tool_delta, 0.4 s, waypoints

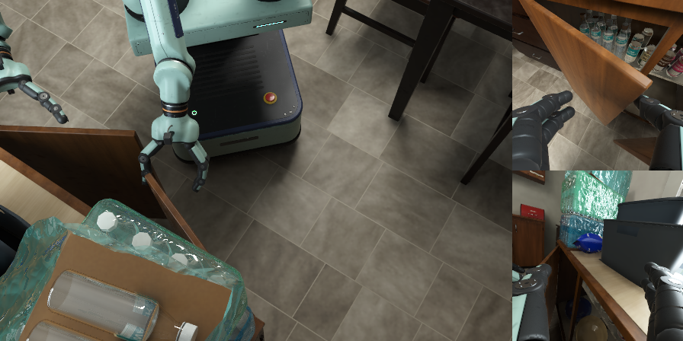R -562 1148 589, 39 7 -92, -91 -14 -40, 152, tips 0 -92 177, 15 90 178, -15 90 178. L -234 1328 529, -7 73 -67, -100 -3 6, 103, tips 0 73 175, 15 -52 178, -15 -52 178. Camera 2012, -2 92 38, 100 2 0

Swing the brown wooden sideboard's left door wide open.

R500500500500500500500 L471397468498501501488t500481502i500500500m500500500
